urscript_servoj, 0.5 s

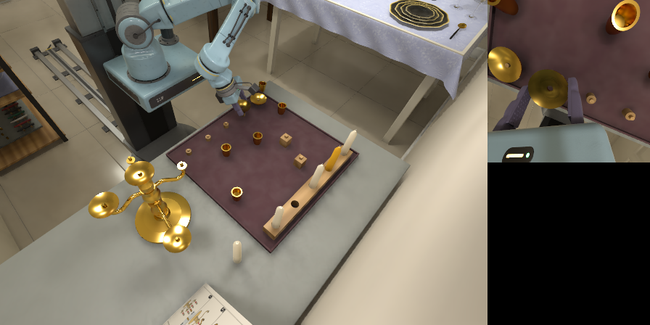R joints -59 71 -81 134 -44 -95 -85, 489 77 60, 36 24 -90, 56 -83 0, 60. Torso joints 480. Camera 942 -390 684, -39 42 -82, 72 70 2
servoj([-1.0305, 1.2400, -1.4074, 2.3449, -0.7694, -1.6504, -1.4825])
rq_move(44)
set_torso([0.480])

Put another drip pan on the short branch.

servoj([-0.8942, 1.1811, -1.5140, 2.2909, -0.8894, -1.6525, -1.3671])
rq_move(79)
